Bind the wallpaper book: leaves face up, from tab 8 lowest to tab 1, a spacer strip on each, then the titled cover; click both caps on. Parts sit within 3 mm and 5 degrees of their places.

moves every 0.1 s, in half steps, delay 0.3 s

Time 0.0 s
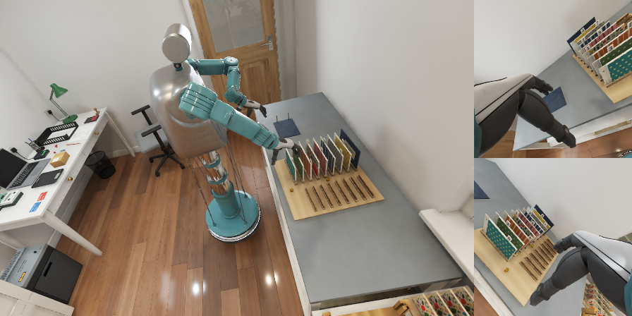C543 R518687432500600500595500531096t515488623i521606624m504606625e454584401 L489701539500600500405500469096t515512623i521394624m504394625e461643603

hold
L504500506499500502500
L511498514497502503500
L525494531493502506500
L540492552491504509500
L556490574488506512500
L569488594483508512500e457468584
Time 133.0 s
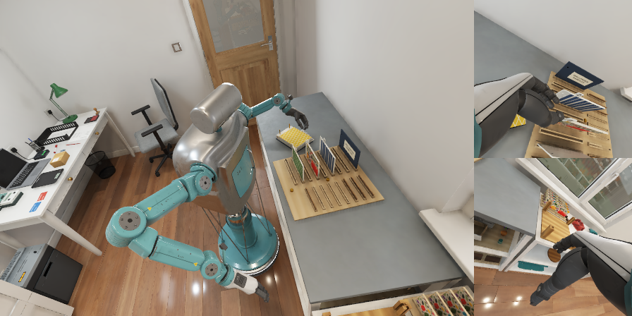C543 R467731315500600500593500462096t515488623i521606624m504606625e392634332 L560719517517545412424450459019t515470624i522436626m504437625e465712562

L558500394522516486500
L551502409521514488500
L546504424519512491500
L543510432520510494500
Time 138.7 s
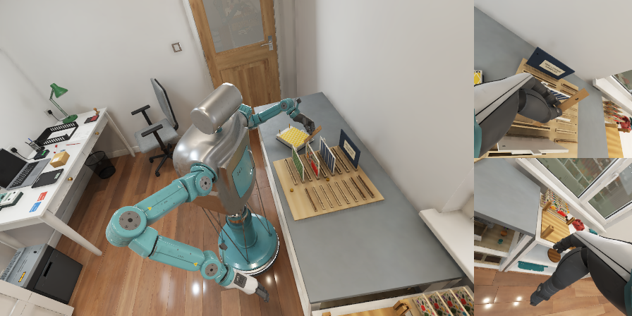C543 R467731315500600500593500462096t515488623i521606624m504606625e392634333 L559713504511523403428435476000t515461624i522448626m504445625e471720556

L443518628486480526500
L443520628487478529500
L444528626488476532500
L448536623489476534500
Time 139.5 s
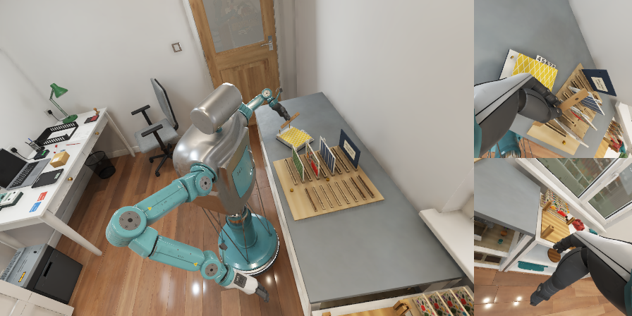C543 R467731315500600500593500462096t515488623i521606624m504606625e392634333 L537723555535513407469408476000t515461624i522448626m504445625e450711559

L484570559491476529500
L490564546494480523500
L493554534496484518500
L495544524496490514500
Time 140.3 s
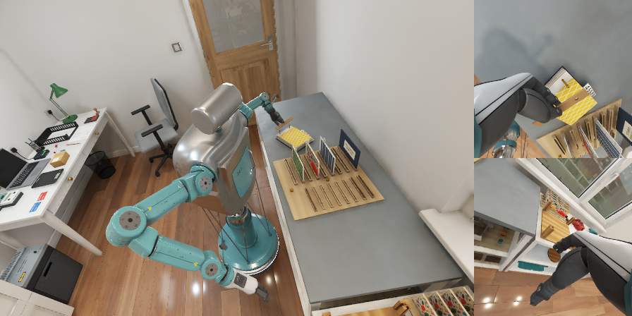C543 R467731315500600500593500462096t515488623i521606624m504606625e392634333 L532747578554516417507401485000t515461624i522448626m504445625e454708563

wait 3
L500500500499500502500
L501502498497498505500
L501504498494496508500
L500504500493496510500
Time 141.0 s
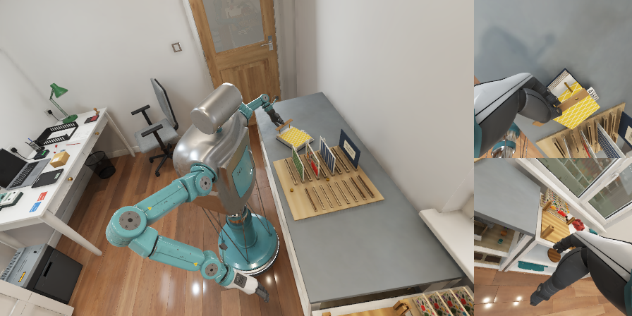C543 R467731315500600500593500462096t515488623i521606624m504606625e392634333 L532749578555517418508401485000t515461624i522448626m504445625e455709563

L500502500493496510500
L503502499494494508500
L501504498497496507500
L500508500
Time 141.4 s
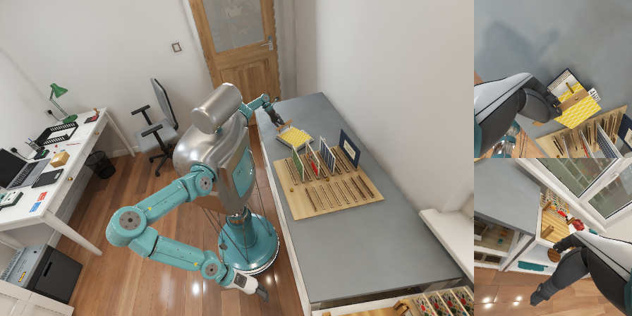C543 R467731315500600500593500462096t515488623i521606624m504606625e392634333 L532750578556517419514402489000t515461624i522448626m504445625e456708564

L500512500
L500512500
L500510500
L500510500
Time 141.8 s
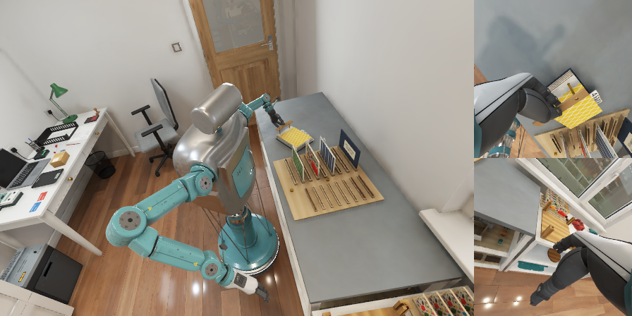C543 R467731315500600500593500462096t515488623i521606624m504606625e392634333 L532751578557518419518402491000t515461624i522448626m504445625e457708564

L500510500
L500510500
hold
hold
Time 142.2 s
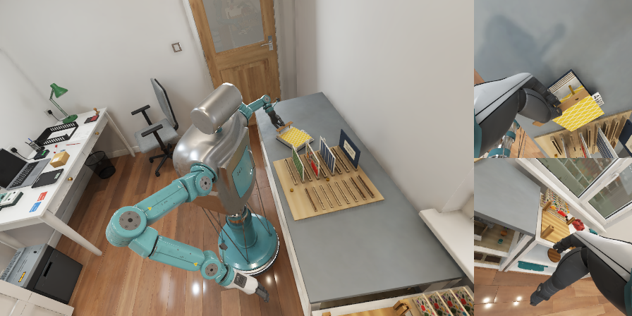C543 R467731315500600500593500462096t515488623i521606624m504606625e392634333 L532753578556518419518402491000t515461624i522448626m504445625e457709563

hold
L500506500t502494498i499504498
L500510500505500504500t500498500i500501500m500501500
L501510498516500512500t500501500i500499500m500499500
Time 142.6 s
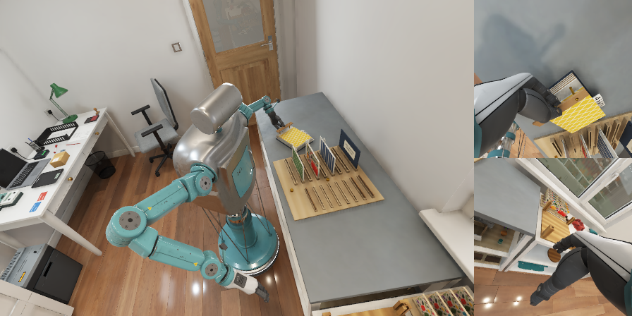C543 R467731315500600500593500462096t515488623i521606624m504606625e392634333 L532754578557518419518402491000t515461624i522448626m504445625e457709563

L500506500527500517500t500501500i500499500m500498500
L496502505520500514500t500502500i500498500m500497500
L492500512508500506500t500502500i500495501m500497500
L485496522t500504499i500492499m500495500
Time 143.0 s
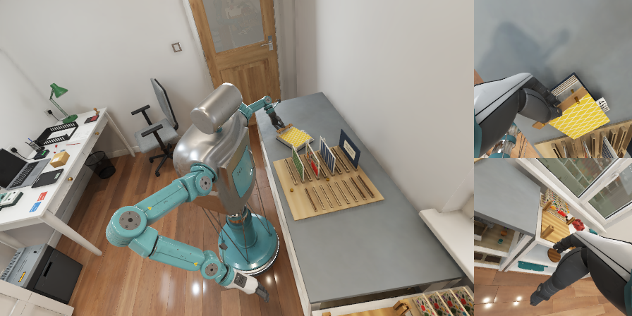C543 R467731315500600500593500462096t515488623i521606624m504606625e392634333 L532756578555530422525405481003t515463625i521448626m504444625e456708564

L481492531t501505499i500485500m500497500
L479482532t501503500i500489500
L480474528t501500500i500496499
L488482516i500503499
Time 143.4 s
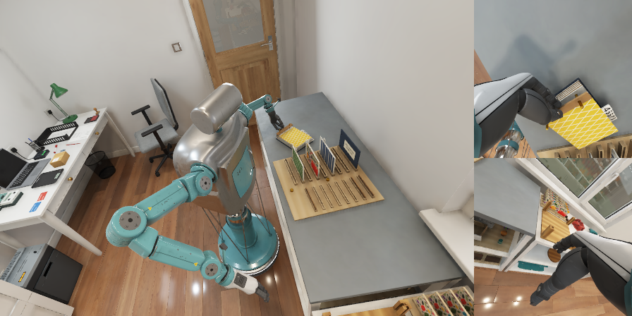C543 R467731315500600500593500462096t515488623i521606624m504606625e392634333 L529756582554535423528407478011t515467624i521442626m504440625e455705565

L497492507
hold
L500500500
hold
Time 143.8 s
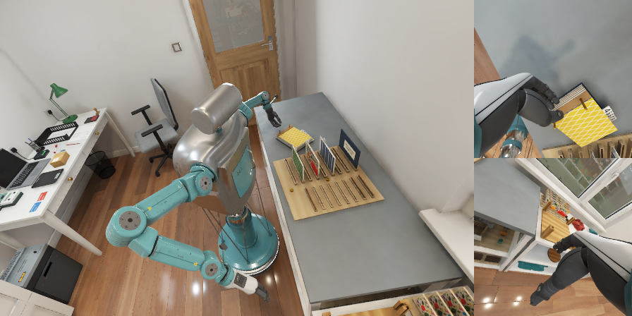C543 R467731315500600500593500462096t515488623i521606624m504606625e392634333 L526752586554535423528407478013t515467624i521439625m504439625e455703566

hold
L503494495503502497500t500503500i500497500m500497500
L505488489509506495500
L510478478516512490500
L516470465524516482500
L522464448533522476500
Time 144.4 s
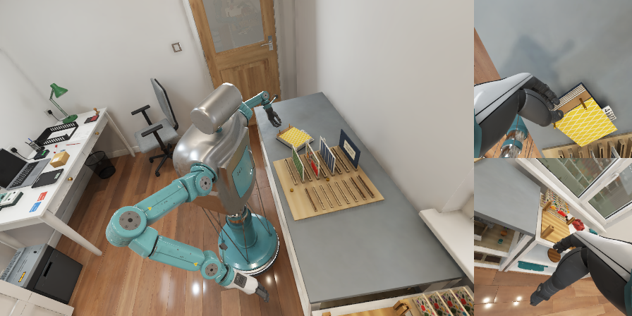C543 R467731315500600500593500462096t515488623i521606624m504606625e392634333 L527751585553535423526407476015t515468624i521438625m504438625e453703566

L523464436538526471500
L526472424538530469500
L528484416539530467500
L528498410536532464500
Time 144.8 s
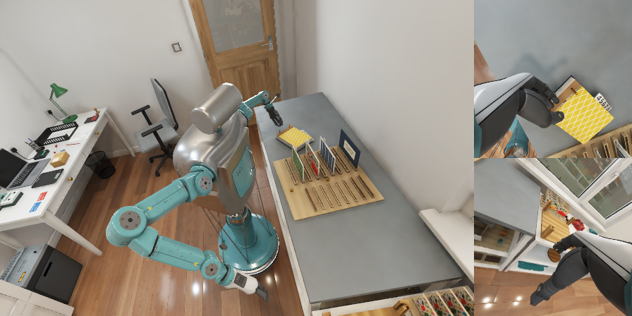C543 R467731315500600500593500462096t515488623i521606624m504606625e392634333 L530745577548544424509411455019t515470624i521437625m504437625e445705562

L526508406533532462500
L522512404530532459500
L514514407528534458500
L508514411522536457500
